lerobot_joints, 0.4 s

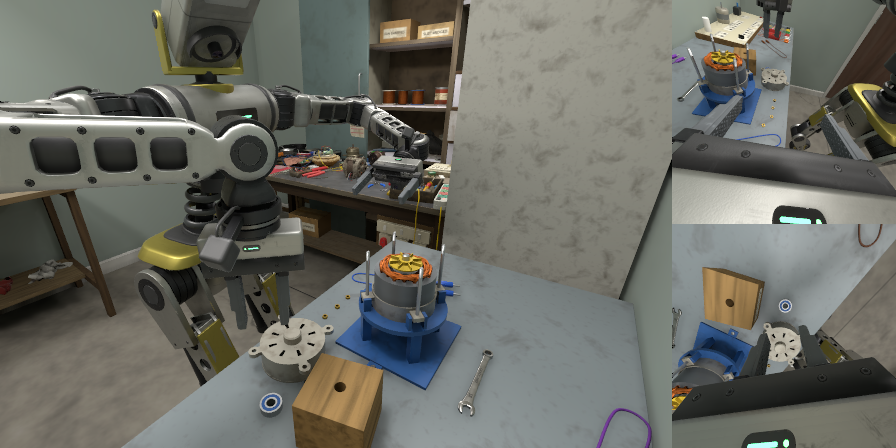R joints 103 70 -105 123 -88 85 109, 358 -279 161, 0 0 -100, -83 -56 0, 41. L joints 81 69 -99 106 -23 60 -96, 365 145 198, -18 -92 -35, -98 19 0, 110. Torso joints 417. Base. Camera 592 -541 426, -41 83 -39, 90 43 -2
{"right_j1.pos": 103.1, "right_j2.pos": 69.9, "right_j3.pos": -105.2, "right_j4.pos": 123.3, "right_j5.pos": -87.7, "right_j6.pos": 85.2, "right_j7.pos": 108.8, "right_grip.pos": 37, "left_j1.pos": 81.4, "left_j2.pos": 69.2, "left_j3.pos": -98.6, "left_j4.pos": 106.3, "left_j5.pos": -23.2, "left_j6.pos": 59.5, "left_j7.pos": -96.0, "left_grip.pos": 100, "t1.pos": 417.2, "forward.pos": 0.0, "left.pos": 0.0, "turn_left.pos": 0.0}

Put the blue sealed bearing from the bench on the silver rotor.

{"right_j1.pos": 93.0, "right_j2.pos": 67.6, "right_j3.pos": -114.8, "right_j4.pos": 120.1, "right_j5.pos": -100.5, "right_j6.pos": 70.5, "right_j7.pos": 110.2, "right_grip.pos": 37, "left_j1.pos": 81.5, "left_j2.pos": 69.2, "left_j3.pos": -98.6, "left_j4.pos": 106.4, "left_j5.pos": -23.1, "left_j6.pos": 59.6, "left_j7.pos": -96.0, "left_grip.pos": 100, "t1.pos": 416.5, "forward.pos": 0.1, "left.pos": -0.1, "turn_left.pos": 0.0}
